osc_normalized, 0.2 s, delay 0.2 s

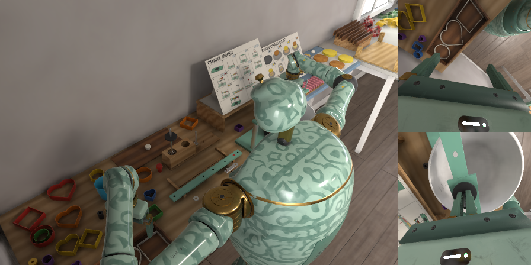R 414 -614 1046, 1 1 -100, -100 0 -1, 7. L 256 415 1118, -1 1 -100, -86 -50 0, 110. Base. Camera -271 621 1943, 56 -51 -65, -67 -74 0

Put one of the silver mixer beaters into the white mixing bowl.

[-0.002, 0.003, -0.027, 0.000, 0.000, 0.000, 1.00, 0.000, 0.000, 0.000, 0.000, 0.000, 0.000, -1.00, 0.000, 0.000, 0.000]
